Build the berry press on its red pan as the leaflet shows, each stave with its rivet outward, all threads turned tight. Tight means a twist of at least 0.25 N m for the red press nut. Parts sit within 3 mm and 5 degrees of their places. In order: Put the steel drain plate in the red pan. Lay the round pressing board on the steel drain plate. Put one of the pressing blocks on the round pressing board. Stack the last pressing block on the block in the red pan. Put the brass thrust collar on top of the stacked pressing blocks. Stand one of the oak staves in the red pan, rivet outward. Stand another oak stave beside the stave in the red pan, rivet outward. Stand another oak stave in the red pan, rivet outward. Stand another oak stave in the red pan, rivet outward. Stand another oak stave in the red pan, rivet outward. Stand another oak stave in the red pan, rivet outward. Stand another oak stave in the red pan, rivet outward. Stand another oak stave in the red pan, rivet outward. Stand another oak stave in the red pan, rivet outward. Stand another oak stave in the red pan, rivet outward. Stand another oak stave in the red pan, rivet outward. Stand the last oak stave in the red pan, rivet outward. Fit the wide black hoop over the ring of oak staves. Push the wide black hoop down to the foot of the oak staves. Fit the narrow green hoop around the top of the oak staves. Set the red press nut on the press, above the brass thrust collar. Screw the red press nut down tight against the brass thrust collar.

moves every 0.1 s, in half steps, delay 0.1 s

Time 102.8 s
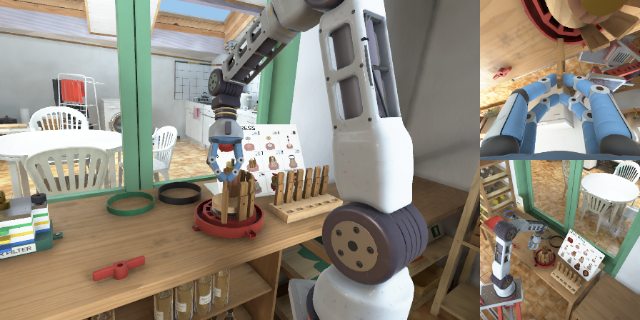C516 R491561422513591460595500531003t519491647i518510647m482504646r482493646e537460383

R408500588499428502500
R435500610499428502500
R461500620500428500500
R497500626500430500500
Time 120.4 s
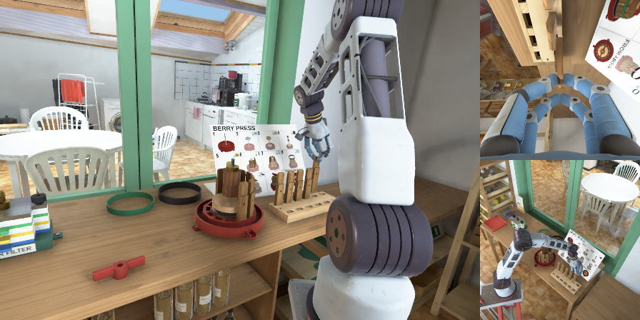C516 R582562502536591522449500586003t519491646i518511646m482505646r482495646e562464402

R417500484498554499500
R406500450500570500500
R396498428500582500500
R391500425500588500500
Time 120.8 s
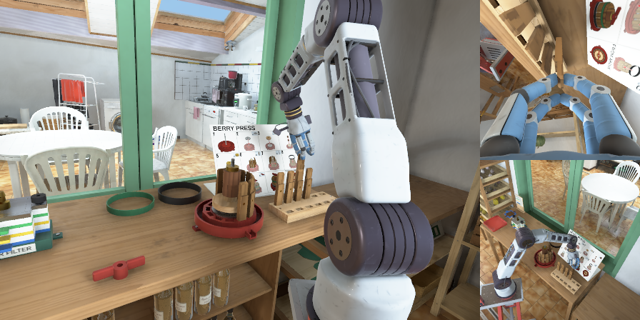C516 R562561494542591502494500600003t519491646i518511646m482505646r482495646e552468407

R386502427500590500500
R383502431500590500500
R379500444499590502500
R372500459499590502500
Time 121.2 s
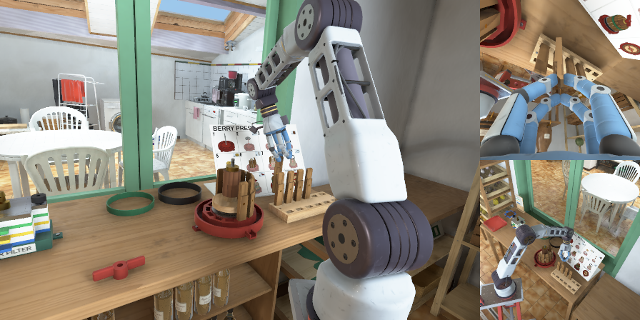C516 R538561479536591478554499584003t519491646i518511646m482505646r482495646e544471410

R369502472499590502500
R364502479499590502500
R365502484499590502500
R366502482499588502500
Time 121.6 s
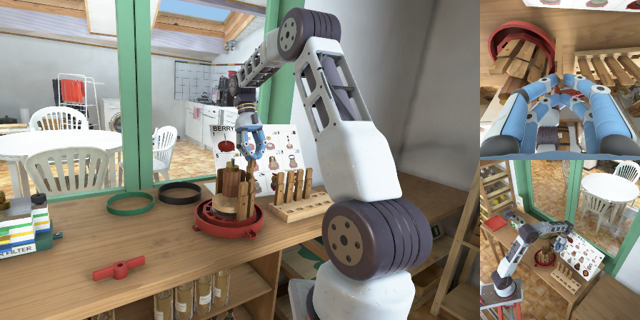C516 R510561474516591461593499537003t519491646i518511646m482505646r482495646e536477415

R370502475499588502500
R378502461501586502500
R404500437501580502500
R435502421501570502500
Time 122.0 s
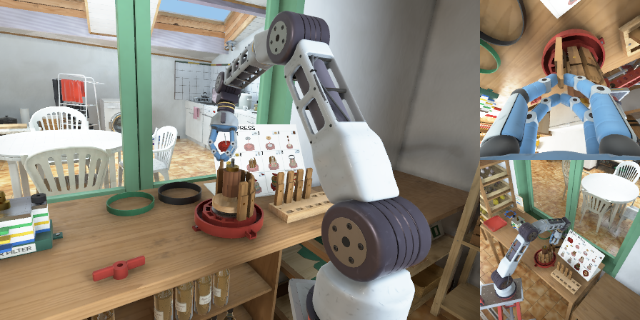C516 R488562467495591458599499485003t519491646i518511646m482505646r482495646e532477414

R468502430501550502500
R491504452499530502500
R501502473499514502500
R502500486
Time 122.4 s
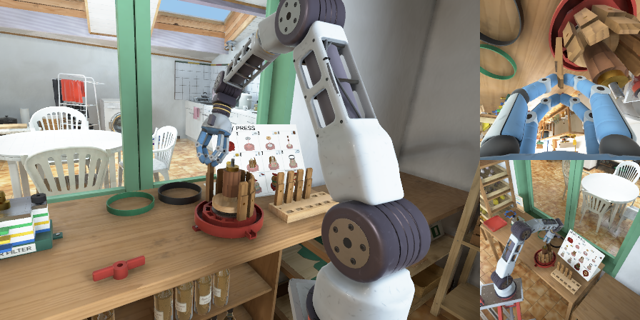C516 R481562454481591462589500455003t519491646i518511646m482505646r482495646e536468402

R502500494
hold
hold
hold
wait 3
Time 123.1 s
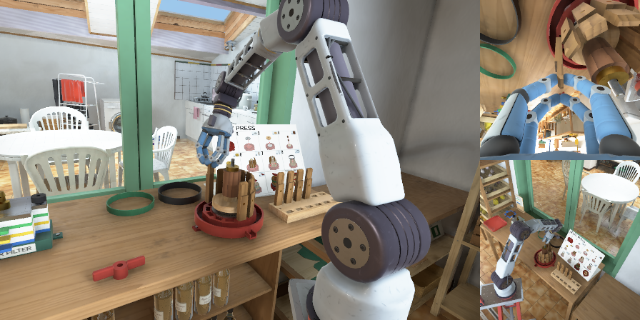C516 R481562454481591462589500455003t519491646i518511646m482505646r482495646e536468401

R509498498500502500500
R516498496
R514502496
R504510499
R500516500
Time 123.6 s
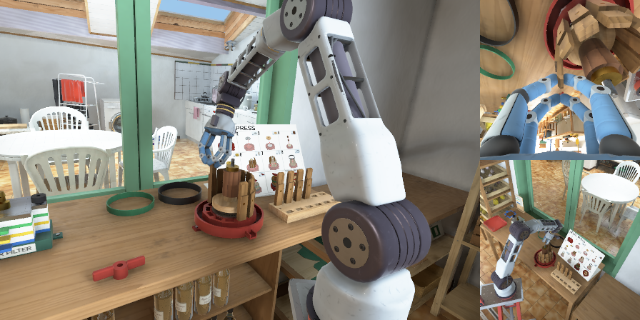C516 R484562453480591463589500454003t519491646i518511646m482505646r482495646e537467400

R500522500
R500518500
R500510500
hold
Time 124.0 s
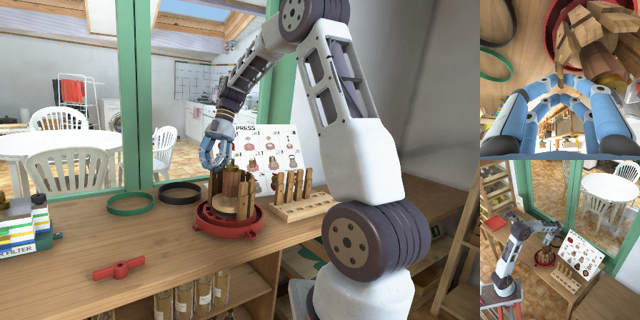C516 R484566453480591463589500454003t519491646i518511646m482505646r482495646e536468402

hold
hold
R500510500t500506497i500490496m500492496r500508496
R500518500t500499500i500499500m500499500r500501500
R500518500i500501500m500501500r500499500
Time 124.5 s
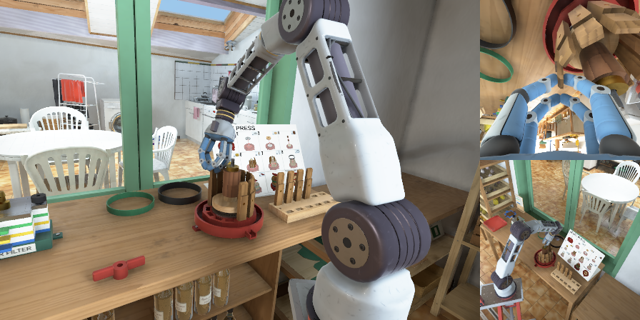C516 R484567453480591463589500454004t519491647i518511646m482506646r482494646e536468402

R500510500
R499506502t500500499i500501499m500501499r500500499
R498502501t500499500i500501500r500499500
R498500501t500495500i500505500m500505500r500495500
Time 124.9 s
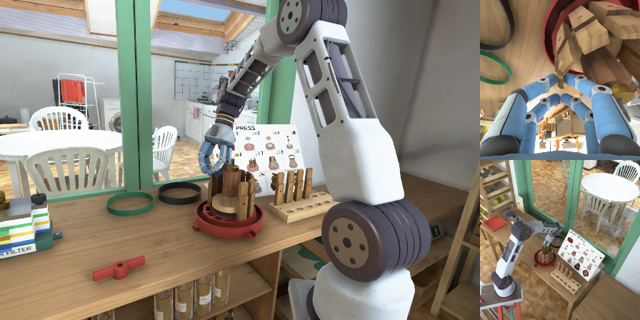C516 R484570453480591463589500454007t519489646i518513646m482508646r482493646e536469403

R498496499499498502500t500493500i500507500m500508501r500491500
R502484501499492502500t500495500i500505500
R506464502500480500500m500505501
R522434509501458498500
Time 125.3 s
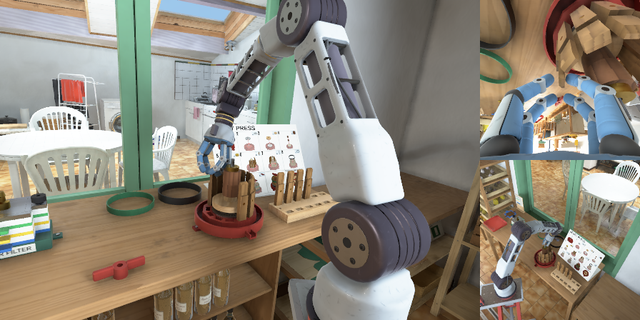C516 R484567453481590462591501458019t519483647i518518646m482515646r482485646e536469403

R541414516500436500500i500499500r500499501
R569418528500420500500i500498500m500501500r500499501
R591440537498412499500
R610462544499408498500
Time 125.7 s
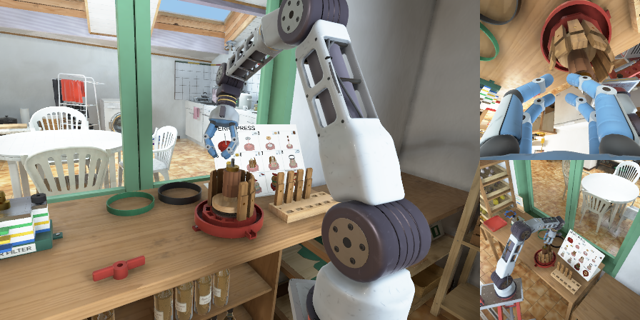C516 R492553456497591458600501495019t519483647i518518646m482516647r482483647e536469403

R618476547499408498500
R622486548501410498500
R623494550501410498500
R623504550501408498500
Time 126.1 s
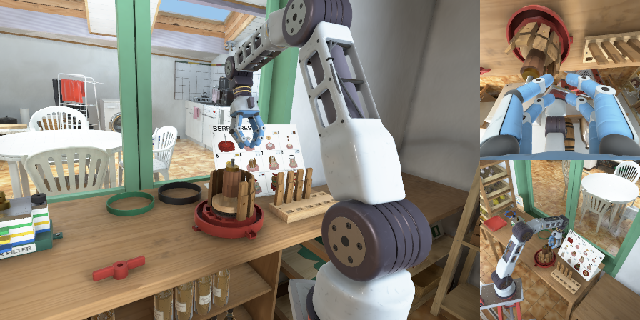C516 R519547467525591466579501561018t519483647i518517646m482517647r482483647e541468404

R620518552501406498500
R620530552500406500500
R616540552500408500500
R614548552501408498500
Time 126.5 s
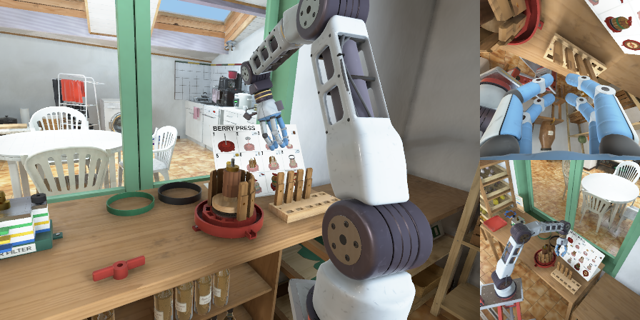C516 R543551478540591488526501596018t519483647i518517646m482517647r482483647e548464400

R613552549502410499500
R609552548502414501500
R600550543500422500500
R572550533500442500500
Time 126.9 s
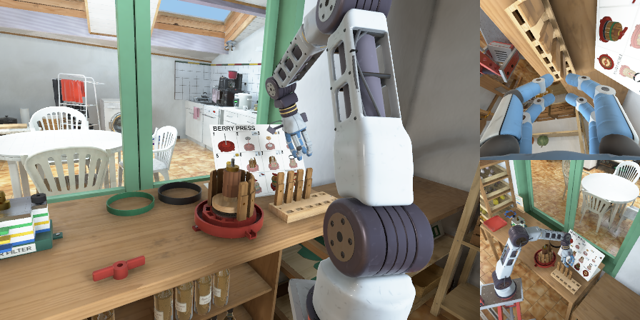C516 R566561489539591513467501594018t519483647i518517646m482517647r482483647e556462397

R544548519502464501500
R520544510502482501500
R508534502
R500522500
